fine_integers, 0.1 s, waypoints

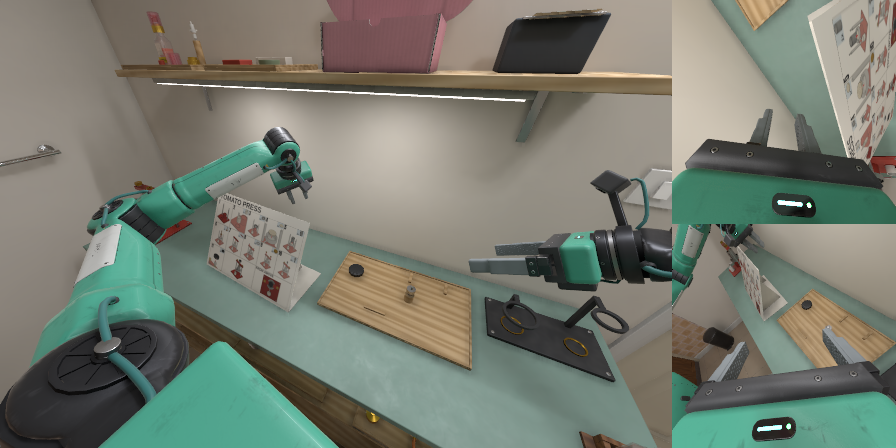R 511 -17 384, 13 81 -58, 91 -33 -25, 110. L 595 511 300, 38 19 -91, -81 55 -22, 34. Base. Camera 129 49 656, 67 46 -58, 56 -83 0
51065,-1703,38436,-19612,-12002,-7773,11000,59478,51087,30022,-13184,23664,-268,3401,0,0,0

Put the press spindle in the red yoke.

50981,-1573,38472,-19612,-12013,-7789,11000,59355,51214,30032,-13190,23663,-297,3401,2278,-7907,17
